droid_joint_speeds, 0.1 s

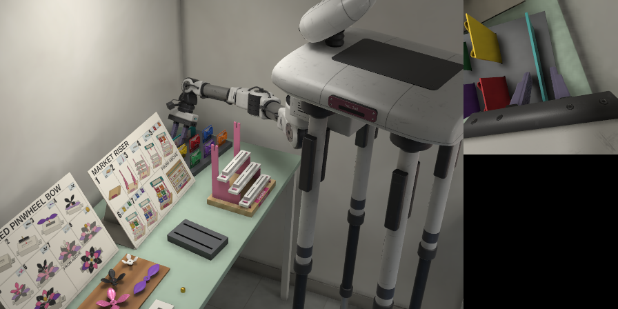R joints 35 76 -84 37 -74 85 -97, 892 -84 827, -5 49 -87, 99 10 0, 33. Torso joints 677. Base. Camera -627 1397 2113, 54 -65 -54, -77 -64 0

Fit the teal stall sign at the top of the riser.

[0.00, 0.00, 0.00, 0.00, 0.00, 0.00, 0.00, 1.00, 0.000, 0.000, 0.000, 0.00]
